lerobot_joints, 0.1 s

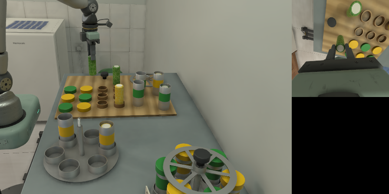R joints -59 6 -29 111 3 63 9, 389 219 999, 0 0 -100, 35 -94 0, 30. Torso joints 424. Base. Camera 466 -972 1414, 14 87 -47, 99 -13 5
{"j1.pos": -59.2, "j2.pos": 5.9, "j3.pos": -28.9, "j4.pos": 111.3, "j5.pos": 3.1, "j6.pos": 63.4, "j7.pos": 8.6, "grip.pos": 28, "t1.pos": 423.9, "forward.pos": 0.0, "left.pos": 0.0, "turn_left.pos": 0.0}

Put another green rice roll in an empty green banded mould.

{"j1.pos": -56.5, "j2.pos": 6.6, "j3.pos": -29.9, "j4.pos": 105.3, "j5.pos": 3.5, "j6.pos": 69.0, "j7.pos": 5.1, "grip.pos": 27, "t1.pos": 423.9, "forward.pos": 0.0, "left.pos": 0.0, "turn_left.pos": 0.0}
